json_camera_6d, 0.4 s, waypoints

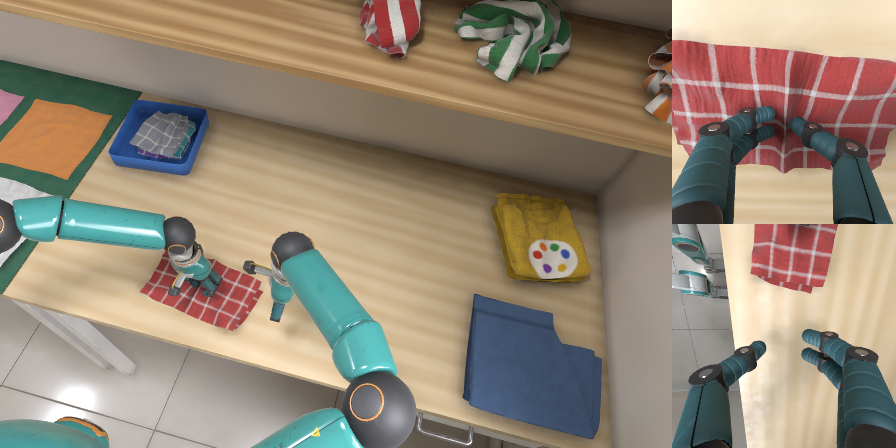R -117 158 990, -19 47 86, 20 -84 50, 39, tips 0 -29 146, 12 28 147, -12 27 146. L -323 147 1123, -4 54 84, -94 -32 16, 16, tips 0 15 143, 12 -18 145, -12 -18 145. Base. Camera 1842, 6 -53 -84
{"right": {"position": [-0.117, 0.158, 0.990], "rotation": [-0.962, -0.264, -0.068, 0.196, -0.843, 0.501], "gripper": 0.039, "thumb": [0.000, -0.029, 0.146], "index": [0.012, 0.028, 0.147], "middle": [-0.012, 0.027, 0.146]}, "left": {"position": [-0.323, 0.147, 1.123], "rotation": [-0.350, 0.783, -0.514, -0.936, -0.316, 0.155], "gripper": 0.016, "thumb": [0.000, 0.015, 0.143], "index": [0.012, -0.018, 0.145], "middle": [-0.012, -0.018, 0.145]}, "base": [0.000, 0.000, 0.000]}

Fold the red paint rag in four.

{"right": {"position": [-0.117, 0.158, 0.990], "rotation": [-0.962, -0.264, -0.068, 0.196, -0.843, 0.501], "gripper": 0.039, "thumb": [0.000, -0.029, 0.146], "index": [0.012, 0.028, 0.147], "middle": [-0.012, 0.027, 0.146]}, "left": {"position": [-0.325, 0.149, 1.127], "rotation": [-0.352, 0.781, -0.516, -0.935, -0.317, 0.158], "gripper": 0.004, "thumb": [0.000, 0.010, 0.143], "index": [0.012, -0.011, 0.145], "middle": [-0.012, -0.011, 0.145]}, "base": [0.000, 0.000, 0.000]}
